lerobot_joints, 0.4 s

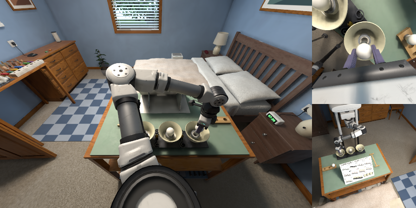R joints -26 110 93 123 75 77 -155, 563 -238 167, 0 0 -100, 86 -50 0, 43. Torso joints 665. Base. Head 0 45. Camera 252 0 659, 71 0 -71, 0 -100 0
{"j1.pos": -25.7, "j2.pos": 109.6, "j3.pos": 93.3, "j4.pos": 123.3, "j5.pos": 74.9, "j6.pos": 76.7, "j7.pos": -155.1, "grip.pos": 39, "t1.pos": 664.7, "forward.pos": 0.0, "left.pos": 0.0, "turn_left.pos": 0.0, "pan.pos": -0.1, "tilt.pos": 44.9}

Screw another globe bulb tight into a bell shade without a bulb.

{"j1.pos": -25.8, "j2.pos": 109.4, "j3.pos": 93.5, "j4.pos": 123.1, "j5.pos": 75.1, "j6.pos": 76.7, "j7.pos": -154.6, "grip.pos": 33, "t1.pos": 664.7, "forward.pos": -0.1, "left.pos": 0.1, "turn_left.pos": 0.0, "pan.pos": -0.1, "tilt.pos": 44.9}
